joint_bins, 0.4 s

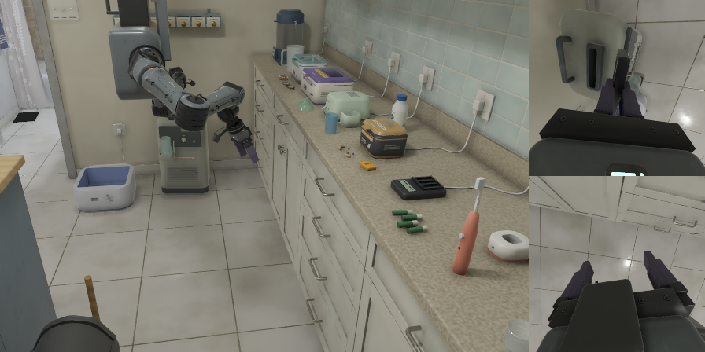R joints 59 65 -73 131 -78 -37 128, 407 -270 732, 38 1 -93, 32 -94 12, 94. L joints 0 10 72 100 31 -91 67, 136 738 659, 7 32 -94, -16 -93 -33, 16. Torso joints 327. Base. Camera 184 -1858 1435, 16 88 -44, 99 -17 1

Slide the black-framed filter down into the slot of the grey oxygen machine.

128 128 128 128 128 128 129 255 128 132 132 123 127 128 127 0 128 128 128 128
